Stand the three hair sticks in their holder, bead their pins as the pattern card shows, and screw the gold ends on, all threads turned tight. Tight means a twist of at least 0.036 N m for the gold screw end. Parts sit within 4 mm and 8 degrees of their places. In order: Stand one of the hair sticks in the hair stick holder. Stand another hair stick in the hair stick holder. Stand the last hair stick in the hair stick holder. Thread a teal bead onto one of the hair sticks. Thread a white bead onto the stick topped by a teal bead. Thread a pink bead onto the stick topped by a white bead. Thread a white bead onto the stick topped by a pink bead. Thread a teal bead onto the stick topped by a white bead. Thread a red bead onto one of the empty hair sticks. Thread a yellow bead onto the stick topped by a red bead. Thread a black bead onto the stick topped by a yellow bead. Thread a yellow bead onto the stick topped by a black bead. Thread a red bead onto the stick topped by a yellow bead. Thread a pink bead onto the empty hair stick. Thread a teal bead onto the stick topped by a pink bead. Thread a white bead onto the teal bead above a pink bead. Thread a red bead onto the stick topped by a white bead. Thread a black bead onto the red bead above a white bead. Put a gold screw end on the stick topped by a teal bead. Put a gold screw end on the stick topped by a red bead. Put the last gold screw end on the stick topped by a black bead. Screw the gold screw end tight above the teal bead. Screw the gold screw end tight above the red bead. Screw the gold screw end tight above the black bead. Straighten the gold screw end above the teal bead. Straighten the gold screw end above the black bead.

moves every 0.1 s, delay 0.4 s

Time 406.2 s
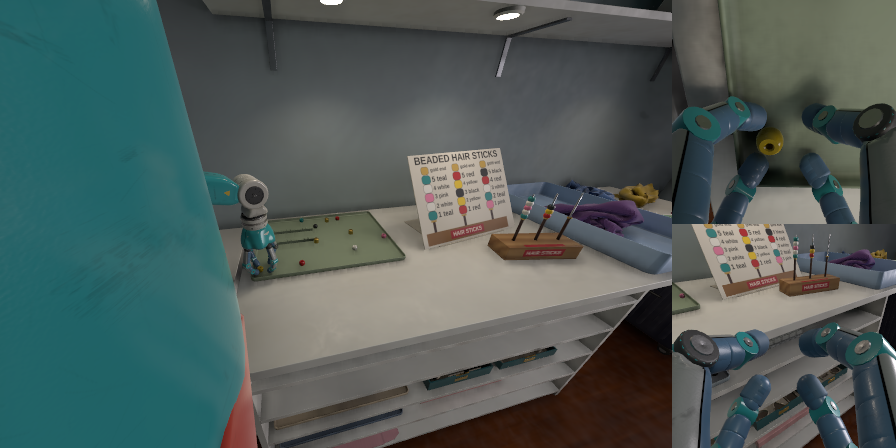C528 R556564253543500590564571469029t500478623i522500623m500521623r478500623e550547137 L452598371500600500552500586034t500524623i523500623m500476623r476500623e403518324 E558528

L498499499i494500500m500505500r505500500
L496499499t500495500
L496499499t500495500i494500499m500505500r505500500
L496499499t500496500i494500499m500505500r505500500
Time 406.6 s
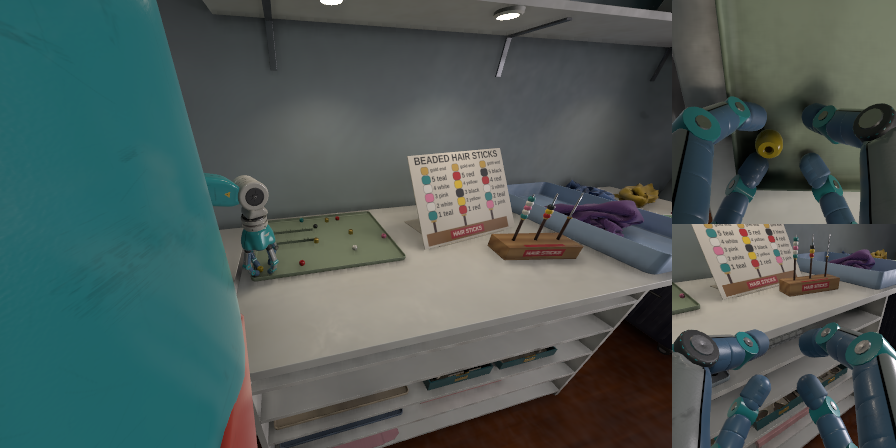C528 R556564253543500590564571469029t500478623i522500623m500521623r478500623e550547137 L452598371500600500552500586034t500524623i523500623m500476623r476500623e404518324 E558528

Lt500495500i495500500m500505500r505500500
Lt500495500i495500500m500505500r505500500
Lt500495500i495500500m500505500r505500500
Lt500495500i495500500m500505500r505500500
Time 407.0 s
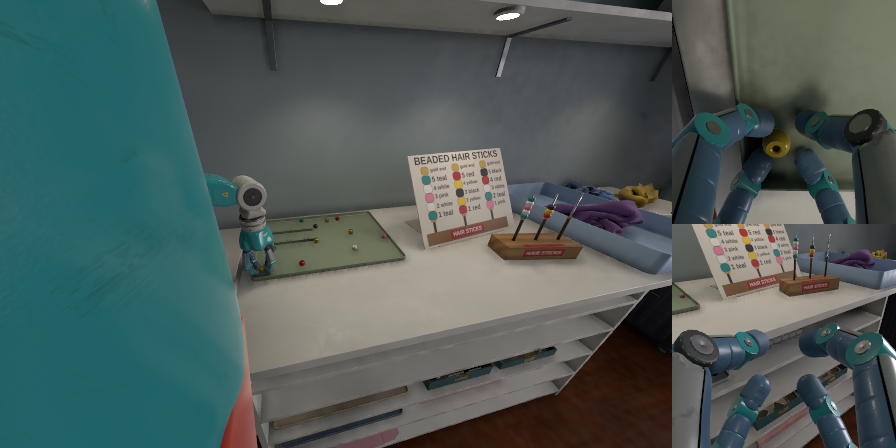C528 R556564253543500590564571469029t500478623i522500623m500521623r478500623e550547137 L451598370500600500552500586022t500518623i517500623m500482623r482500623e403518324 E558528

Lt500499499i497500498m500503498r503500498
Lt500496497i492500495m500508495r508500495
hold
Lm500506497r507500497
